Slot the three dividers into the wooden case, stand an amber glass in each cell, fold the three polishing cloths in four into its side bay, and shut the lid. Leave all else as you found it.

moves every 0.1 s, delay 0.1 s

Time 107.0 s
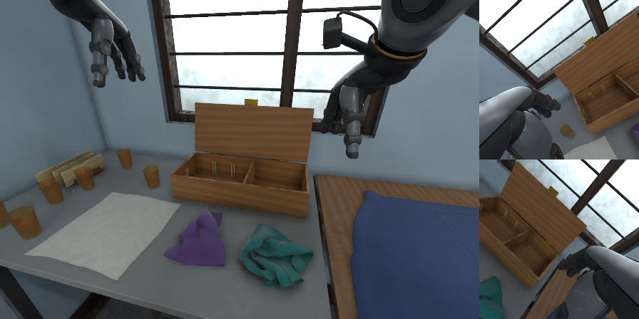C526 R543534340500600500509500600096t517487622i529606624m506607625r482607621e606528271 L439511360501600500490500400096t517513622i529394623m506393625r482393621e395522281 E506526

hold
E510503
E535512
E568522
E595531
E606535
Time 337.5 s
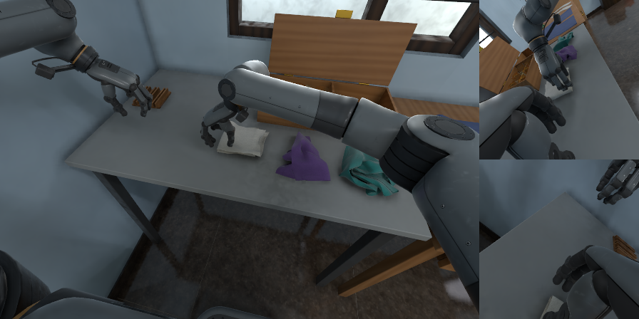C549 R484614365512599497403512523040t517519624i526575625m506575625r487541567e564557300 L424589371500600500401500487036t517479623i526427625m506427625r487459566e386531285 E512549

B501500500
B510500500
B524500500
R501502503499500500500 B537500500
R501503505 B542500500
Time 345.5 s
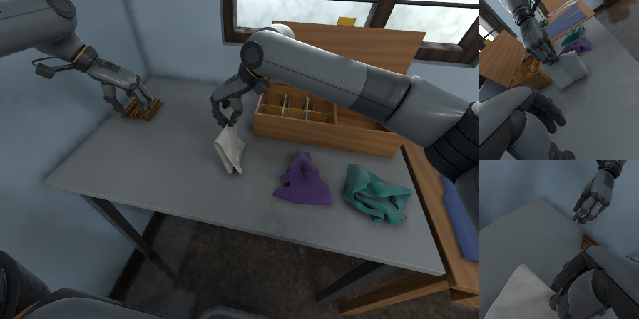C549 R492591363504600499405504530000t518542621i525559625m506558624r486543556e579548296 L425589371500600500401500487036t517479623i526427625m506427625r487459566e386532285 E512549

R512478497500508502500
R511481497500507502500
R509486497500506502500
R507488499500504501500
R503493499
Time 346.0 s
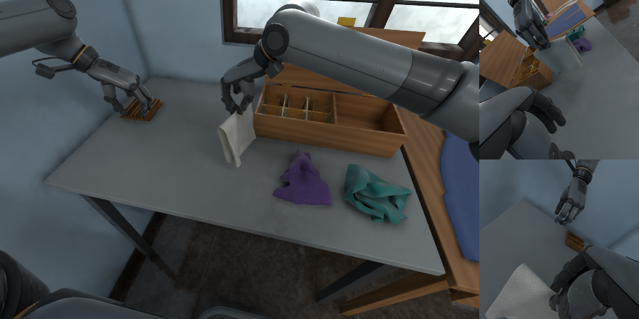C549 R498580361500600500410500543000t518542621i525559625m506558624r486543556e586544293 L425589371500600500401500487036t517479623i526427625m506427625r487459566e386531285 E512549

hold
R500500500
hold
hold
hold
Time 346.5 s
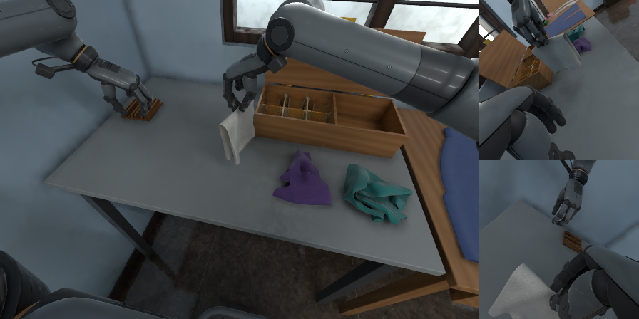C549 R499579361500600499410501544000t518542621i525559625m506558624r486543556e586544293 L425589371500600500401500487036t517479623i526427625m506427625r487459566e386531285 E512549

hold
hold
hold
hold
hold
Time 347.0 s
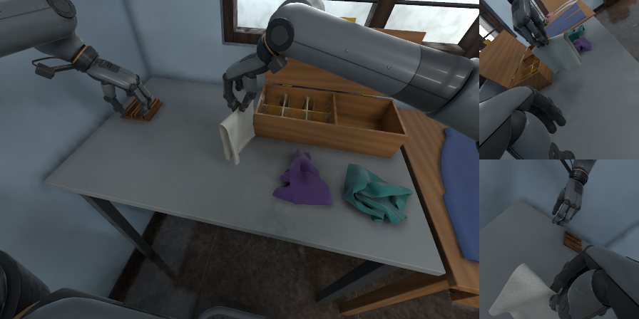C549 R499579361500600499410501544000t518542621i525559625m506558624r486543556e586544293 L425589371500600500401500487036t517479623i526427625m506427625r487459566e386531285 E512549

hold
R509498498501504501500
R518497496501508501500
R524496495501511501500
R527496495500513501500
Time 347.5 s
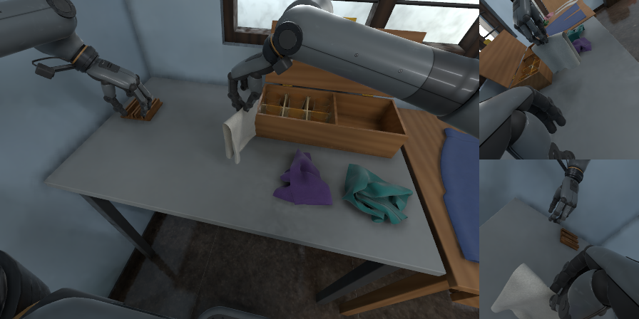C549 R504578360499600501414499551000t518542621i525559625m506558624r486543556e593543289 L425589371500600500401500487036t517479623i526427625m506427625r487459566e386531285 E512549

R529496495500514500500e523492482
R530496494500515500500
R530496494501515501500m500487494
R530496494501515501500t503521491
R531496494500515500500
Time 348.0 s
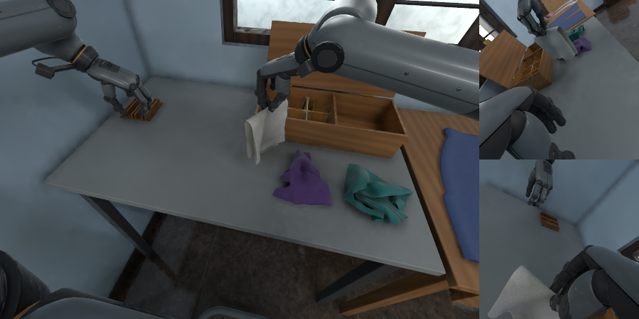C549 R520576358498600502432497573000t517542621i525559625m506558624r486543556e606540278 L425589371500600500401500487036t517479623i526427625m506427625r487459566e386531285 E512549

R530496494500514500500
R530495494500514500500
R531496494500515500500
R531497495501515501500i499486495e513493478
R530497496501514501500
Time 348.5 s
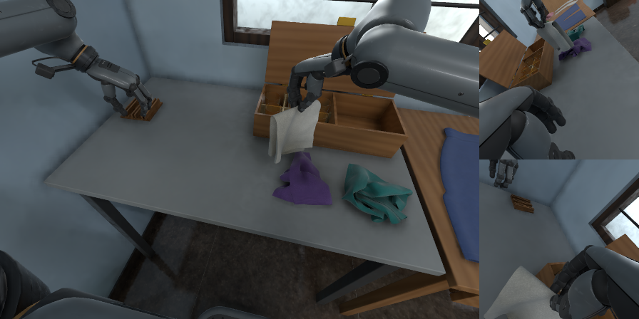C549 R537574354498600504455496589000t517542622i525558625m506558625r486543556e614538266 L425589371500600500401500487036t517479623i526427625m506427625r487459566e386531285 E512549

R531497497501514500500
R531499498501513500500t503522490m500486493
R531500499501512500500
R532501500501512500500
R532501500501513500500
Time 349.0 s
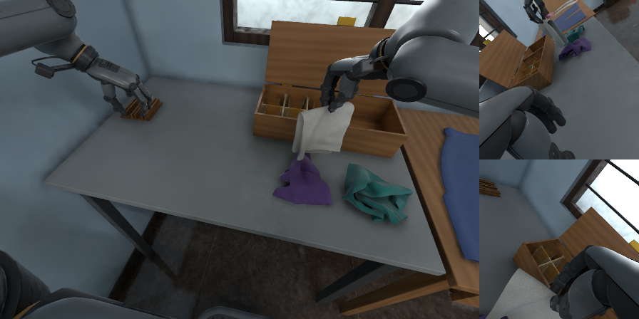C549 R555573353498600507479493598000t516542622i524558625m506558625r486543556e619537255 L425589371500600500401500487036t517479623i526427625m506427625r487459566e386531285 E512549

R532501499501513499500
R532501500501513499500
R532501500501512500500
R531502500501512500500
R530502501501512500500e502496490
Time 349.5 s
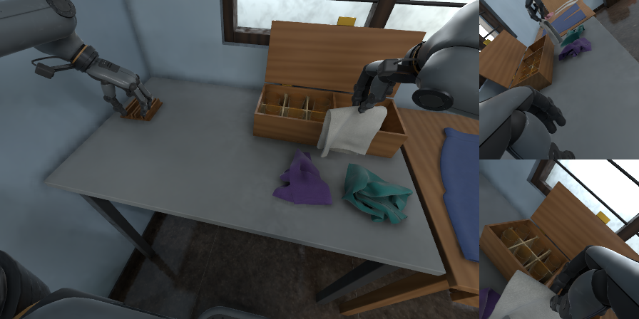C549 R573574353500600509503491600000t516541622i524558625m506558625r486543556e622536248 L425589371500600500401500487036t517479623i526427625m506427625r487459566e386531285 E512549

R527502504501510500500
R524502506501508500500
R522504508501506499500
R520504509501504499500
R517504510501504500500
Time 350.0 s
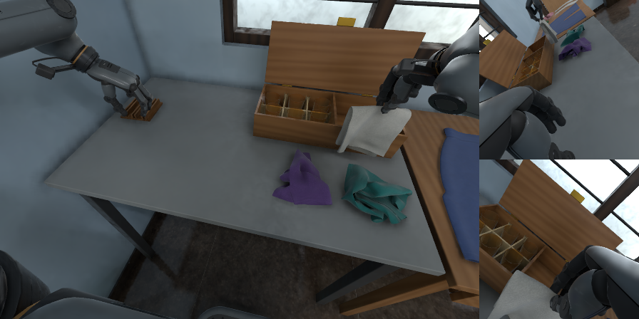C549 R587576356502599510519489598000t516541622i524558625m506558625r486543556e623537246 L425589371500600500401500487036t517479623i526427625m506427625r487459566e386531285 E512549

R514504512501504500500
R511504513502502499500
R508505514
R506505515502500500500
R504505515503500500500
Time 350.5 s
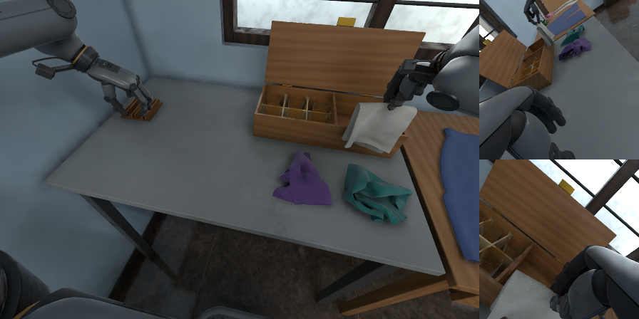C549 R593578364503599512523487597000t516541622i524558625m506558625r486543556e622539250 L425589371500600500401500487036t517479623i526427625m506427625r487459566e386531285 E512549

R504506515
R503506515502500499500
R503505515502500499500
R503505515502500499500
R504506515502500500500
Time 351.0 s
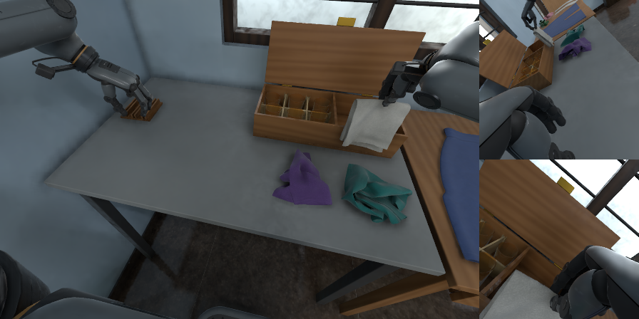C549 R595581372504599516522483596000t516541622i524558625m506558625r486543556e620543256 L425589371500600500401500487036t517479623i526427625m506427625r487459566e386531285 E512549

R504507513502500500500e497504508
R503507512503500499500e497502507
R502506512
R502505510502500500500
R502505509
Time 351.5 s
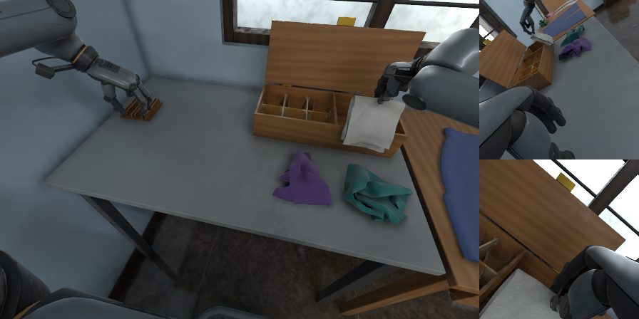C549 R597585380505598520522480595000t516541622i524558625m506558625r486543556e619545260 L425589371500600500401500487036t517479623i526427625m506427625r487459566e386531285 E512549

R502505507501501500500
R501504505
R501501503501500500500
R500500501
hold
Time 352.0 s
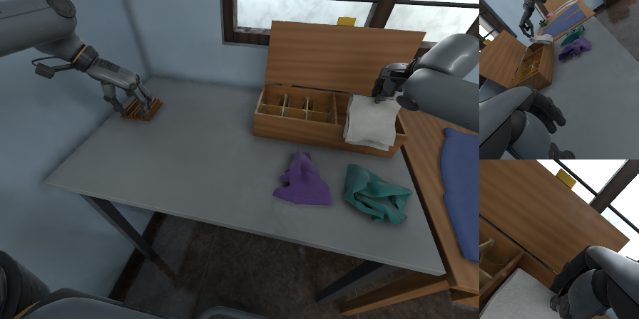C549 R598587383505598521523478595000t516541622i524558625m506558625r486543556e618546262 L425589371500600500401500487036t517479623i526427625m506427625r487459566e386531285 E512549

hold
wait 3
R501502504
R502506508
R503508511501500500500
R503509512
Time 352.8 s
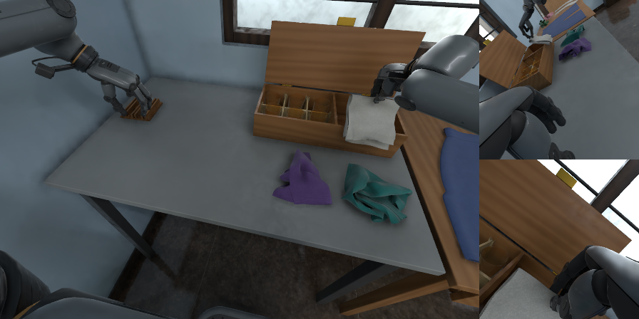C549 R598588385505598521522478595000t516541622i524558625m506558625r486543556e617548264 L425589371500600500401500487036t517479623i526427625m506427625r487459566e386531285 E512549

R503509512501500499500
R504510512502500499500
R503510513
R503511513
R503511512501500500500
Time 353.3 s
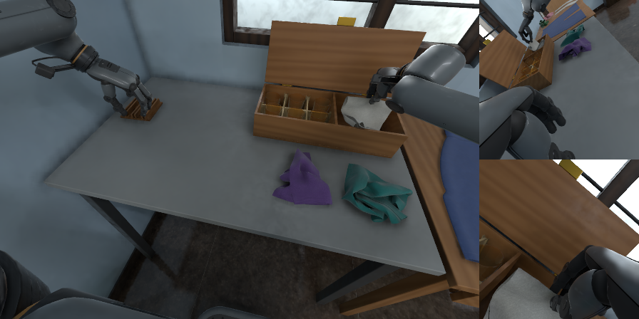C549 R600594392506597523522476595000t516541622i524558625m506558625r486543556e613552270 L425589371500600500401500487036t517479623i526427625m506427625r487459566e386531285 E512549

R502512512
R503512511
R503513510
R503514509
R502513509
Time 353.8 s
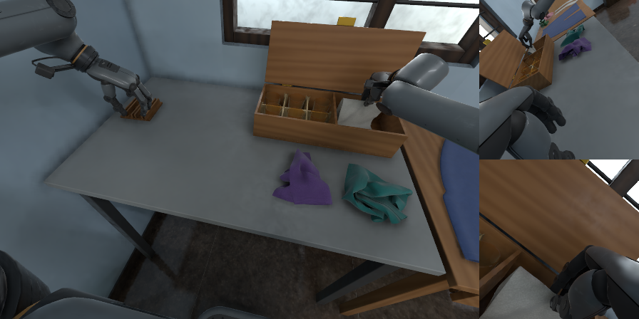C549 R602601398505597524522476594000t516541622i524558625m506558625r486543556e609556275 L425589371500600500401500487036t517479623i526427625m506427625r487459566e386531285 E512549

R502513507
R501513506
R501512505
R501512504e495503505
R501512503
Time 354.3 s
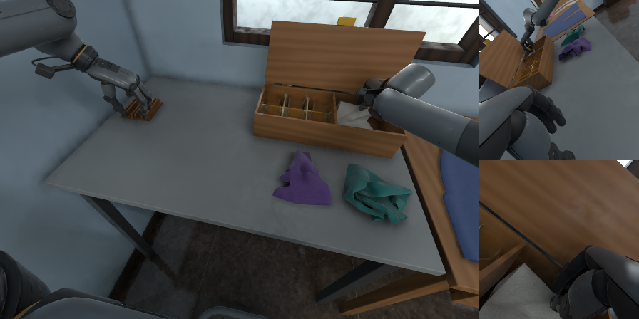C549 R603608402506597524522476594000t516541622i524558625m506558625r486543556e606559278 L425589371500600500401500487036t517479623i526427625m506427625r487459566e386531285 E512549

R501511502
R501511501
R500510501
R500510500
R500508500
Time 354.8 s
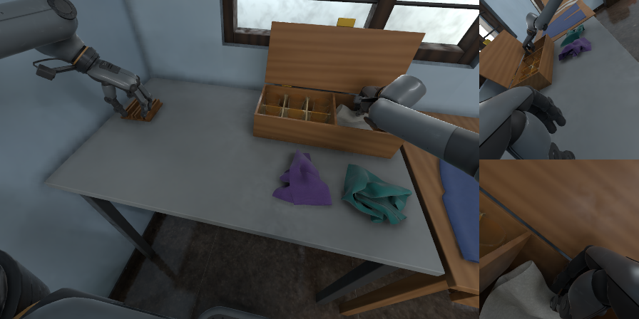C549 R603615403506597524522476594000t516541622i524558625m506558625r486543556e604563279 L425590371500600500401500487036t517479623i526427625m506427625r487459566e386531285 E512549

R500506500
R500504500
R500502500
R500501500
hold
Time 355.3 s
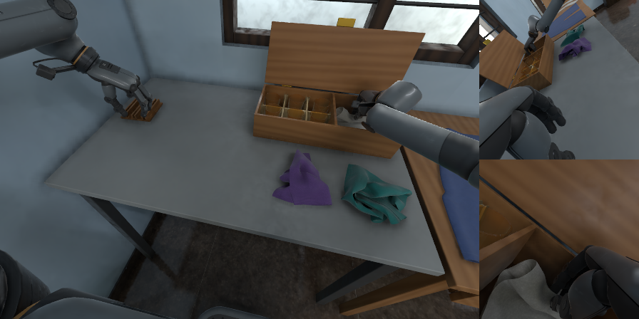C549 R603618403506597524522475594000t516541622i524558625m506558625r486543556e604564279 L425590371500600500401500487036t517479623i526427625m506427625r487459566e386531285 E512549

hold
R499496498
R499491496499500500500
R499487495
R499486494498500500500
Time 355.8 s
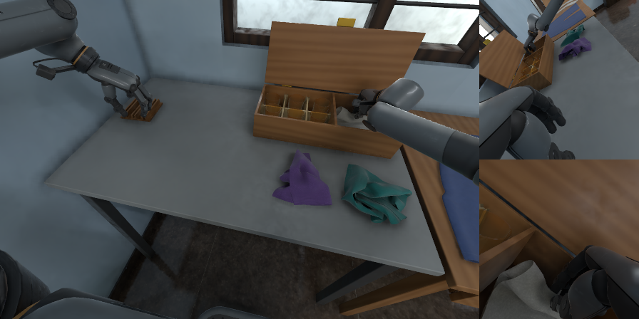C549 R602615402506597523522476595000t516541622i524558625m506558625r486543556e605562278 L425590371500600500401500487036t517479623i526427625m506427625r487459566e386531285 E512549

R499485493498500501500
R499484493498500501500
R498483492498500501500
R498482491497500500500
R497482490497500500500e506484495
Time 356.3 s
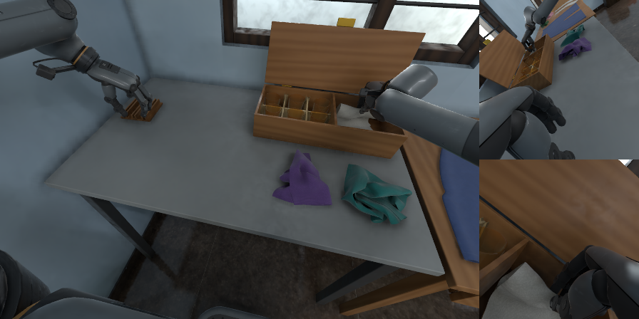C549 R601606397505598519522480596000t516541622i524557625m506558625r486543556e609557275 L425590371500600500401500487036t517479623i526427625m506427625r487459566e386531285 E512549

R498482490497500501500e506484495
R498482490497500501500e505490495
R498481490497500501500e505489494
R498483489497500501500e505489493
R497483489497500500500
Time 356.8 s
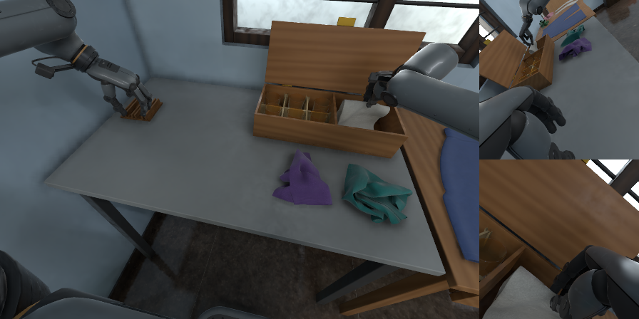C549 R600595391503599514522486596000t516541622i524557625m506558625r486543556e612549272 L425589371500600500401500487036t517479623i526427625m506427625r487459566e386531285 E512549

R497483490497500500500
R497484489497500501500
R497487487497500501500
R497487487497500501500
R497488486497500501500
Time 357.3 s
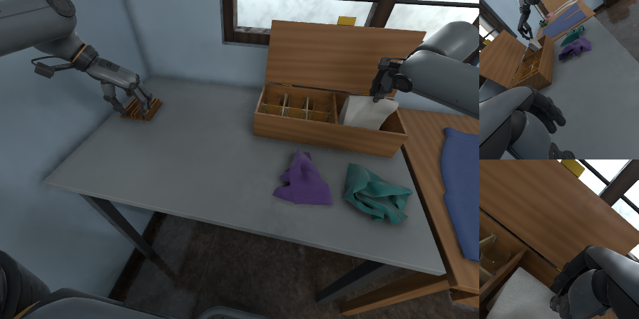C549 R598587385502600509523491597000t516541622i524557625m506557625r486543556e614545268 L425589371500600500401500487036t517479623i526427625m506427625r487459566e386531285 E512549

R497490486497500501500
R497493486497500500500
R497495486497500500500
R497498487497500501500
R497500487497500501500
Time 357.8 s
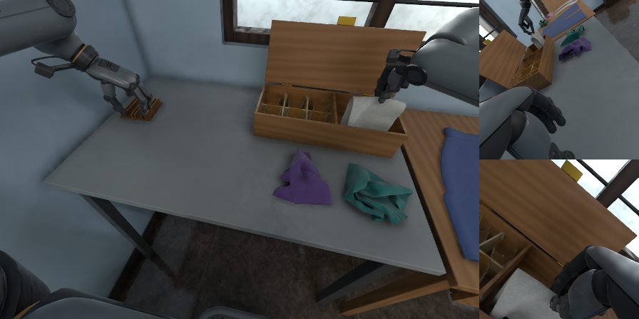C549 R597583377501600504523496597000t516541622i524557625m506557625r486543556e616542264 L425589371500600500401500487036t517479623i526427625m506427625r487459566e386531285 E512549

R497502489497501501500
R498502490
R498502492498500500500
R499501494
R499500497
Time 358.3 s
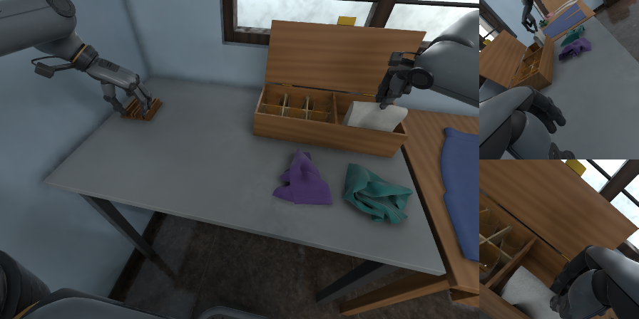C549 R595584372500600500523500597000t516541622i524557625m506557624r486543556e618541261 L425589371500600500401500487036t517479623i526427625m506427625r487459566e386531285 E512549

hold
hold
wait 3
R500503500
R501506500501500500500
R502508501
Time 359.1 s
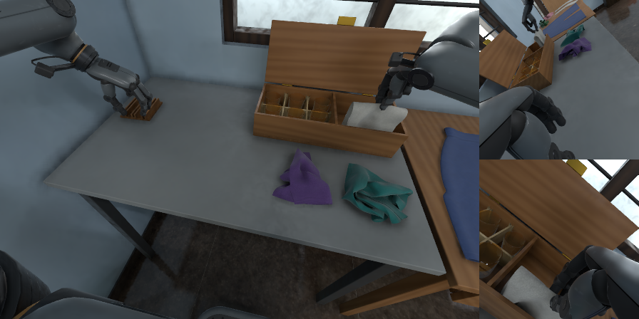C549 R595585372500600500523500597000t516541622i524557625m506557624r486543556e618542261 L425589371500600500401500487036t517479623i526427625m506427625r487459566e386531285 E512549

R502509502502500500500
R501510503502500500500
R502511504502500499500e500502501
R502510507503500499500e499502503
R502510508
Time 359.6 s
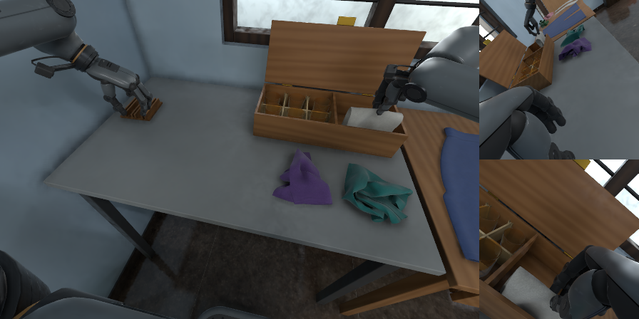C549 R597591374501600503523496597000t516541622i524557625m506557625r486543556e618544261 L424589371500600500401500487036t517479623i526427625m506427625r487459566e386531285 E512549

R502511509502500500500
R503510511503500500500
R503510512503500499500
R503510513504500499500
R503510513504500499500
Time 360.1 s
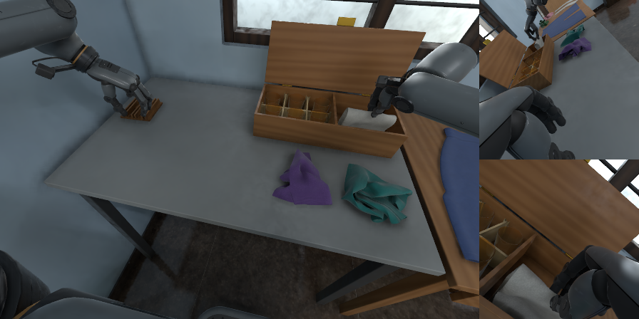C549 R598597380502600508523491597000t516541622i524557625m506557625r486543556e616548265 L425589371500600500401500487036t517479623i526427625m506427625r487459566e386531285 E512549

R503510513503500499500
R503510513503500499500
R503511512503500500500
R503511512503500500500
R503511512503500499500
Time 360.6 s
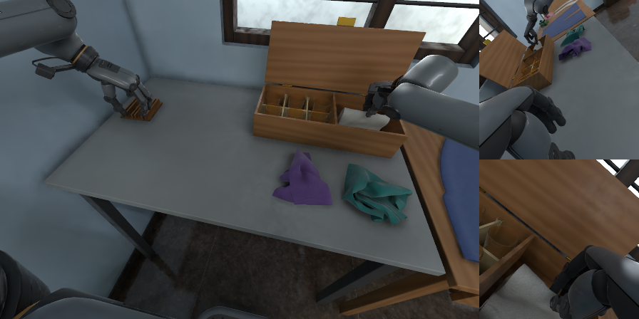C549 R600603387503599514523486596000t516541622i524558625m506557625r486543556e614553269 L425589371500600500401500487036t517479623i526427625m506427625r487459566e386531285 E512549

R503512513503500499500
R503512513503500499500
R503511512503500499500
R503511512503500499500
R503511512
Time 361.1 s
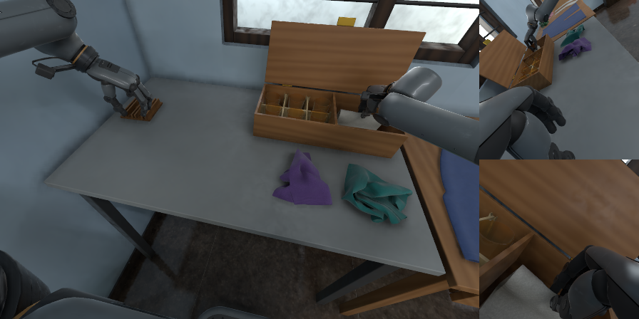C549 R601609394505598519522481596000t516541622i524558625m506557625r486543556e610558273 L425589371500600500401500487036t517479623i526427625m506427625r487459566e386531285 E512549

R503511511502500500500
R503510511
R502510509e492503508
R501508508
R501506507
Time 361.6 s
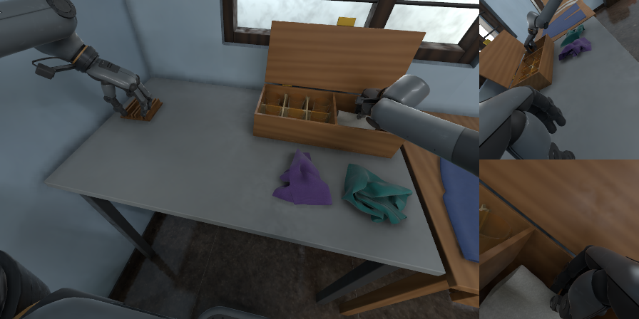C549 R603615400505598521522479595000t516541622i524558625m506557625r486543556e605561278 L425589371500600500401500487036t517479623i526427625m506427625r487459566e386531285 E512549

R502505506
R501504504
R501502502
hold
hold
